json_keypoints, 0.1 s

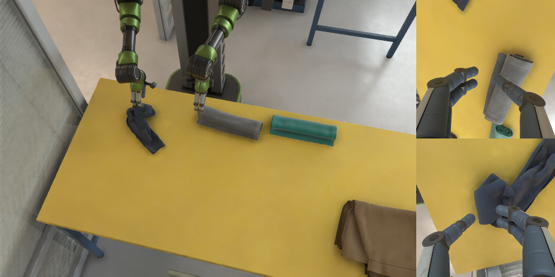R 448 -121 873, 15 0 -99, 99 0 15, 34, tips 0 -26 145, 12 25 147, -12 25 146. L 466 161 942, 37 0 -93, -93 0 -37, 26, tips 0 22 146, 12 -20 147, -12 -21 147. Base. Camera 1323 444 2328, -45 -14 -88, -24 97 -3
{"right": {"points": [430.2, -120.8, 991.7, 421.4, -121.0, 869.0, 475.1, -121.1, 877.1], "thumb": [0.0, -26.1, 145.1], "index": [11.5, 25.2, 146.5], "middle": [-11.5, 25.5, 146.1]}, "left": {"points": [421.1, 160.7, 1053.4, 444.8, 161.0, 933.6, 487.1, 160.9, 950.7], "thumb": [0.0, 22.1, 145.6], "index": [11.5, -20.4, 146.8], "middle": [-11.5, -20.8, 147.0]}, "base": [0.0, 0.0, 0.000]}

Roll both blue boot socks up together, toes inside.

{"right": {"points": [440.5, -118.0, 992.1, 430.9, -118.0, 869.4, 485.2, -118.1, 877.4], "thumb": [0.0, -26.0, 145.2], "index": [11.5, 25.6, 146.2], "middle": [-11.5, 25.6, 146.1]}, "left": {"points": [421.4, 160.9, 1053.2, 445.1, 161.2, 933.4, 487.3, 161.0, 950.4], "thumb": [0.0, 22.2, 145.9], "index": [11.5, -20.7, 146.9], "middle": [-11.5, -20.5, 147.0]}, "base": [-0.1, 0.0, 0.000]}
